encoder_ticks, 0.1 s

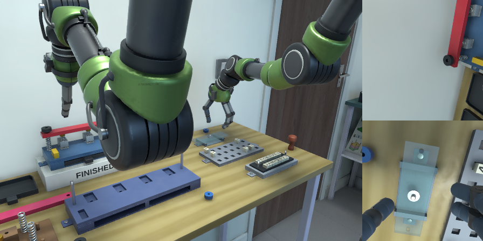R joints 17 23 63 26 -52 137, 651 -356 86, 2 -1 -100, -96 -27 -2, 61, tips 0 -40 145, 12 38 146, -12 38 147. L joints 0 9 113 0 -105 0, 636 221 303, 83 0 -55, -55 0 -83, 126, tips 0 75 145, 12 -74 147, -12 -74 147. Torso joints 842. Base. Camera -135 384 471, 77 -55 -34, -58 -82 2
2241,2304,2767,2339,1460,3611,61,0,-40,145,12,38,146,-12,38,147,2048,2146,3332,2046,856,2047,126,0,75,145,12,-74,147,-12,-74,147,842,0,0,2048

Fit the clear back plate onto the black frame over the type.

2220,2323,2713,2250,1542,3780,61,0,-40,145,12,38,147,-12,38,147,2048,2146,3332,2046,856,2047,126,0,75,145,12,-74,147,-12,-74,147,842,0,0,2048
